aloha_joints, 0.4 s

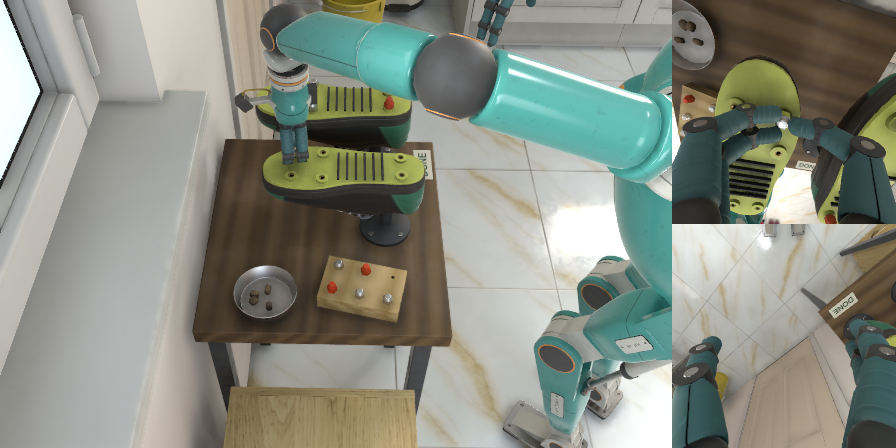R joints 115 44 -65 104 103 -99 -2, 420 -17 260, 0 0 -100, 0 100 0, 126, tips 0 -75 146, 12 74 147, -12 74 147. L joints -51 144 52 68 -54 71 -31, 549 416 164, 0 0 -100, 76 -65 0, 5, tips 0 13 130, 12 -10 131, -12 -9 131. Torso joints 426. Base. Camera -38 994 971, 41 -48 -77, -76 -65 1
[-0.888, 2.516, 0.904, 1.189, -0.942, 1.234, -0.538, 0.04, 0.000, 0.013, 0.130, 0.012, -0.010, 0.131, -0.012, -0.009, 0.131, 2.010, 0.762, -1.127, 1.815, 1.801, -1.735, -0.040, 1.00, 0.000, -0.075, 0.146, 0.012, 0.074, 0.147, -0.012, 0.074, 0.147, 0.426, 0.000, 0.000, 0.000]

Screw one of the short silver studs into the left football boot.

[-0.936, 2.500, 0.991, 1.177, -0.988, 1.268, -1.028, 0.00, 0.000, 0.004, 0.124, 0.012, -0.001, 0.125, -0.012, -0.002, 0.128, 2.013, 0.761, -1.126, 1.813, 1.802, -1.737, -0.040, 1.00, 0.000, -0.075, 0.146, 0.012, 0.074, 0.147, -0.012, 0.074, 0.147, 0.425, 0.000, 0.000, 0.000]
